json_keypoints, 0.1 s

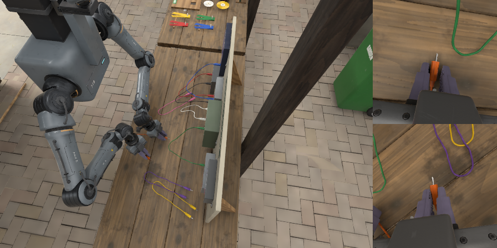R 297 -226 89, 44 -23 -87, -47 -88 0, 11. L 357 -69 21, 50 -3 -87, -5 -100 0, 21. Base. Camera 580 -614 1242, -7 47 -88, 99 15 0
{"right": {"points": [245.0, -198.2, 193.4, 304.9, -212.3, 89.2, 290.1, -239.9, 89.2]}, "left": {"points": [296.9, -65.5, 124.4, 355.9, -88.9, 20.5, 358.1, -48.4, 20.5]}, "base": [0.0, 0.0, 0.000]}

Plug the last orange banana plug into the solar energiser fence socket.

{"right": {"points": [245.2, -198.5, 193.6, 302.5, -217.3, 89.4, 292.9, -235.2, 89.3]}, "left": {"points": [297.1, -64.8, 122.6, 356.0, -88.6, 18.7, 358.3, -48.1, 18.7]}, "base": [0.1, -0.1, 0.000]}
